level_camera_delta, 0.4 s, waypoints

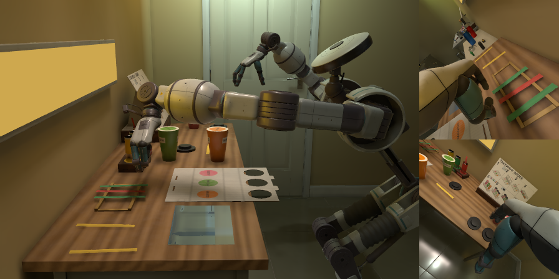R 212 248 2170, 0 100 0, -98 0 -18, 119, tips 21 -14 152, 30 130 154, 6 130 155. L -219 423 1257, 4 100 -3, 9 2 100, 12, tips 24 -35 133, 26 -81 135, 9 -55 93. Base. Camera 1359, 0 25 97, 100 1 0

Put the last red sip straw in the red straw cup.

R500500501t500500500i500500500m500500500 L502526493502493505499t500500500i499500500m500500499 B500500500
